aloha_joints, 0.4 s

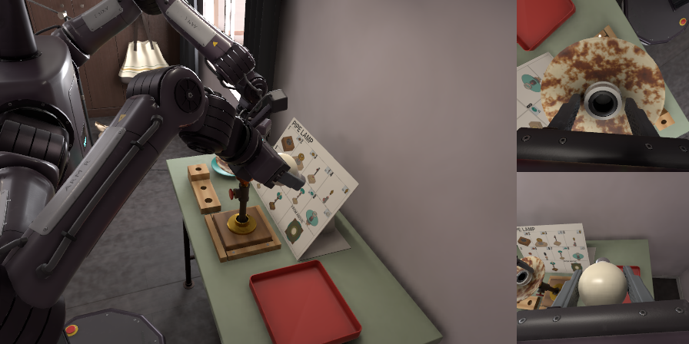R joints 153 91 -117 131 -73 0 -53, 484 -302 475, 74 20 -65, 18 -98 -10, 56. L joints 127 3 -133 85 -53 39 -140, 529 28 296, 0 0 -100, -75 66 0, 64. Torso joints 778. Base. Camera 225 -786 846, 32 76 -57, 94 -34 7
[2.210, 0.058, -2.316, 1.492, -0.917, 0.684, -2.444, 0.58, 2.664, 1.589, -2.042, 2.290, -1.271, 0.002, -0.932, 0.51, 0.778, 0.000, 0.000, 0.000]

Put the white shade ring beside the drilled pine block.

[2.264, 0.017, -2.402, 1.515, -0.789, 0.734, -2.935, 0.41, 2.665, 1.588, -2.041, 2.289, -1.271, 0.002, -0.931, 0.46, 0.777, 0.000, 0.000, 0.000]
